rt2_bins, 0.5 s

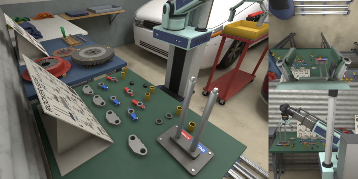R 268 520 1101, 0 0 -100, -1 100 0, 96. Camera 1031 759 1264, -49 -63 -60, -78 62 -2

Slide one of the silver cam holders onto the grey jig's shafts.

0 203 85 101 129 104 169 0
